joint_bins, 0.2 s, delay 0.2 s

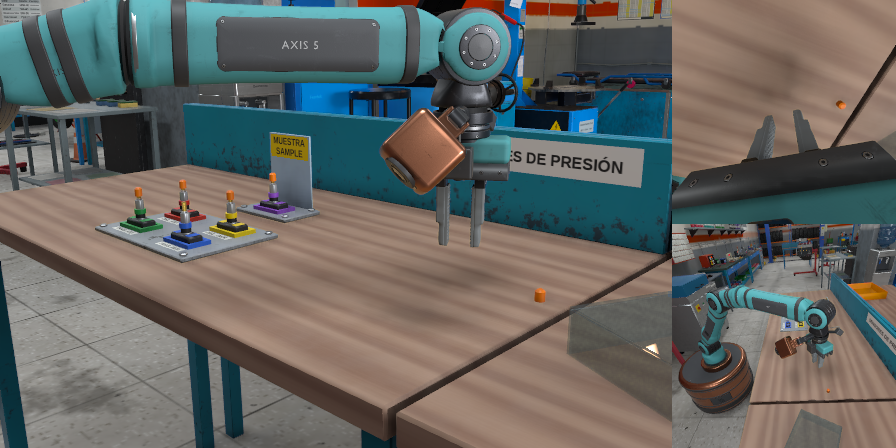R joints 11 37 55 0 88 117, 989 -175 69, 0 0 -100, 79 -62 0, 27. Camera 543 -873 296, 36 90 -25, 92 -38 -2

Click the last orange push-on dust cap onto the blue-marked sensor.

131 141 107 128 136 125 62
